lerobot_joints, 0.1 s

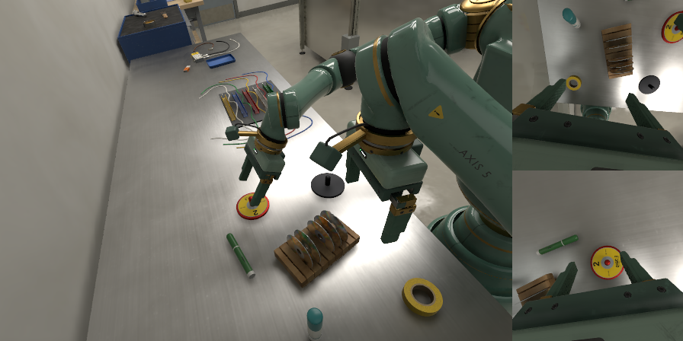R joints 81 19 -68 74 77 -92 67, 677 -101 91, 49 8 -87, 18 -98 1, 79. L joints 96 24 -66 94 149 -148 130, 497 105 220, 0 0 -100, 1 -100 0, 110. Torso joints 292. Camera 663 347 560, -2 -73 -68, -98 16 -14
{"right_j1.pos": 81.0, "right_j2.pos": 19.1, "right_j3.pos": -68.3, "right_j4.pos": 73.9, "right_j5.pos": 76.9, "right_j6.pos": -91.7, "right_j7.pos": 66.9, "right_grip.pos": 72, "left_j1.pos": 96.3, "left_j2.pos": 23.8, "left_j3.pos": -66.2, "left_j4.pos": 93.8, "left_j5.pos": 148.8, "left_j6.pos": -148.1, "left_j7.pos": 129.9, "left_grip.pos": 100, "t1.pos": 291.7}

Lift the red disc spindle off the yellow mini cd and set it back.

{"right_j1.pos": 81.0, "right_j2.pos": 19.1, "right_j3.pos": -68.3, "right_j4.pos": 73.9, "right_j5.pos": 77.0, "right_j6.pos": -91.8, "right_j7.pos": 66.9, "right_grip.pos": 95, "left_j1.pos": 96.3, "left_j2.pos": 23.8, "left_j3.pos": -66.2, "left_j4.pos": 93.8, "left_j5.pos": 148.8, "left_j6.pos": -148.1, "left_j7.pos": 129.9, "left_grip.pos": 100, "t1.pos": 291.8}
